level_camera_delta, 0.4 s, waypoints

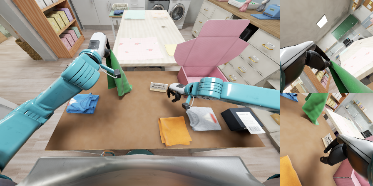R 181 453 288, 0 100 1, -48 0 88, 8, tips 15 30 125, 15 63 125, 6 44 74. L -142 225 401, 0 66 75, 1 75 -66, 0, tips 16 -41 123, 16 -55 125, 7 -45 63. Base. Head 0 54. Camera 1365, 0 81 58, 100 0 0

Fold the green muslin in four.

R500500500501501500501t500500500i500500500m500500500 L499501500500500500500t501488495i502513495m500500500 B500500500 E499499
